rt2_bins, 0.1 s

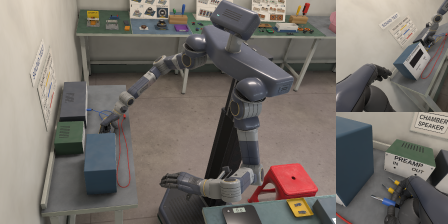R 518 -276 38, 9 45 -89, 97 -25 -3, 2, tips 18 34 105, 19 57 107, 7 45 64, -10 43 57, -22 41 51. L 421 311 256, 27 -34 -90, -56 71 -44, 96, tips 15 12 123, 21 -106 124, 4 -106 125, -13 -107 122, -28 -104 102. Base. Camera 839 897 1198, -39 -68 -62, -89 44 9

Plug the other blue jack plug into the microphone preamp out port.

0 129 127 131 131 130 114 255 128 128 128 128 128 128 128 128 128 128 128 128 128 128 128 128 128 128 128 128 128 0 128 128 128 128 128 128 128 128 128 128 128 128 128 128 128 128 128 128
